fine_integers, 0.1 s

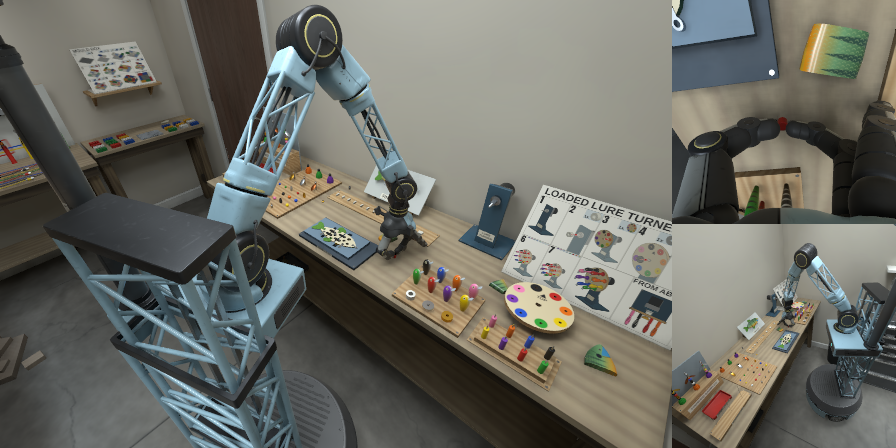R 516 -277 15, 0 0 -100, 86 -51 0, 6, tips 0 -17 158, 30 114 166, 0 12 160, -30 117 164. Base. Camera -332 -458 773, 73 35 -59, 40 -92 -4
51567,-27737,1537,-27283,-15524,35,632,0,-1727,15827,3034,11370,16614,0,1235,16043,-3034,11687,16378,0,0,0

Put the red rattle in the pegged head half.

51750,-25361,3653,-27284,-15531,30,0,0,-1527,15738,3034,11956,16090,0,948,15921,-3034,12009,16125,-1,0,0
